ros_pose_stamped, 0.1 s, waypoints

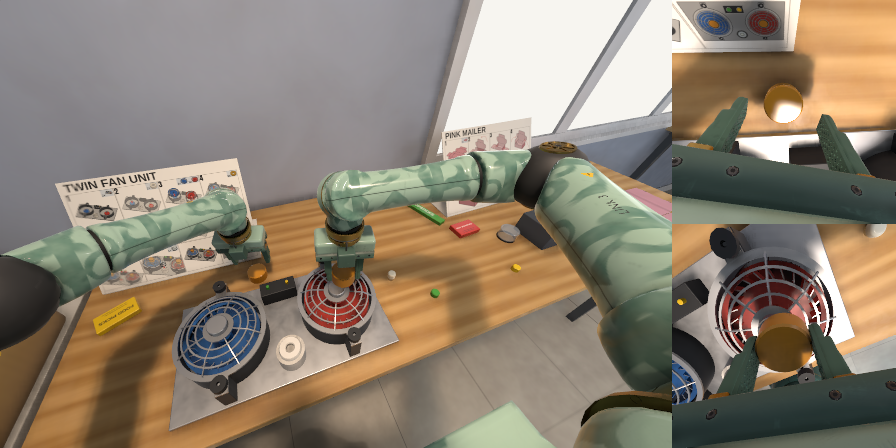R 435 -148 950, 0 0 -100, -26 -97 0, 51. L 608 48 881, 19 -5 -98, -26 -97 -1, 74. Base. Camera 143 -27 1384, 70 -25 -67, -34 -94 0
right_pose: {position: {x: 0.4349, y: -0.1480, z: 0.9504}, orientation: {x: 0.992, y: -0.129, z: 0.000, w: 0.002}}
right_gripper: {position: 0.0506}
left_pose: {position: {x: 0.6079, y: 0.0478, z: 0.8809}, orientation: {x: 0.986, y: -0.131, z: 0.098, w: 0.010}}
left_gripper: {position: 0.0738}
base: {forward: 0.0000, left: 0.0000, turn_left: 0.000}

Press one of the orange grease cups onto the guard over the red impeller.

right_pose: {position: {x: 0.4322, y: -0.1361, z: 0.9436}, orientation: {x: 0.992, y: -0.129, z: 0.001, w: -0.001}}
right_gripper: {position: 0.0406}
left_pose: {position: {x: 0.6087, y: 0.0469, z: 0.8812}, orientation: {x: 0.986, y: -0.131, z: 0.098, w: 0.010}}
base: {forward: -0.0003, left: 0.0004, turn_left: 0.001}
